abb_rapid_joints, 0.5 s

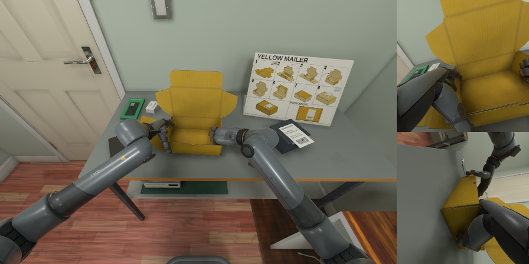R joints 8 27 -22 116 45 -51 -65, 582 -90 28, 67 8 -73, 8 98 17, 16, tips 15 30 123, 25 62 124, 6 62 124, -14 61 121. L joints 17 46 -36 119 23 -60 70, 569 120 47, 10 -40 -91, -99 -11 -6, 96, tips 17 21 117, 30 -115 118, 6 -116 119, -19 -116 116. Torso joints 620. Base. Head 0 47. Camera 126 1 554, 68 0 -73, 0 -100 0
T_ROB_R: MoveAbsJ [8.2,26.7,-22.4,115.6,45.0,-50.7,-64.9], vmax, fine, tool0;
T_ROB_R: g_MoveTo 15.6;
T_ROB_R: Set_thumb [15.1,29.8,122.6];
T_ROB_R: Set_index [24.9,61.8,123.6];
T_ROB_R: Set_middle [5.6,62.0,123.7];
T_ROB_R: Set_ring [-13.8,60.8,121.2];
T_ROB_L: MoveAbsJ [17.5,46.1,-36.3,119.4,22.8,-60.3,69.9], vmax, fine, tool0;
T_ROB_L: g_MoveTo 96.0;
T_ROB_L: Set_thumb [17.1,21.2,116.8];
T_ROB_L: Set_index [30.1,-115.0,117.9];
T_ROB_L: Set_middle [5.6,-115.8,119.4];
T_ROB_L: Set_ring [-18.9,-116.3,116.0];
Set_torso [619.5];
Set_base [0.0,0.0,0.0];
Set_head [0.0,47.0];

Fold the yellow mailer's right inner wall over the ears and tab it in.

T_ROB_R: MoveAbsJ [7.0,26.6,-23.1,113.8,45.6,-47.3,-68.3], vmax, fine, tool0;
T_ROB_R: g_MoveTo 0.7;
T_ROB_R: Set_thumb [17.5,34.2,121.7];
T_ROB_R: Set_index [24.8,61.3,123.3];
T_ROB_R: Set_middle [5.6,61.7,123.7];
T_ROB_R: Set_ring [-13.7,59.0,120.5];
T_ROB_L: MoveAbsJ [17.9,46.0,-36.3,118.8,23.8,-59.9,69.5], vmax, fine, tool0;
T_ROB_L: Set_thumb [17.3,21.5,116.6];
T_ROB_L: Set_index [30.2,-117.2,117.1];
T_ROB_L: Set_middle [5.6,-109.7,121.4];
T_ROB_L: Set_ring [-18.9,-115.8,116.0];
Set_torso [618.3];
